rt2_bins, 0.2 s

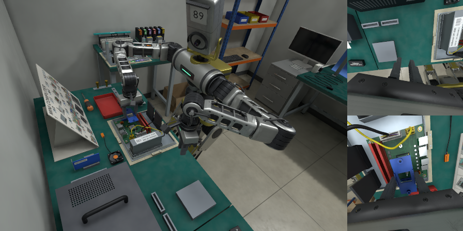R 386 -60 99, -1 -1 -100, 100 1 -1, 47. L 340 331 218, 0 0 -100, -34 -94 0, 21. Base. Camera 677 675 777, -47 -60 -64, -84 52 13

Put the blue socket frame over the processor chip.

0 130 133 113 128 128 128 159 128 128 128 128 128 128 207 128 128 128
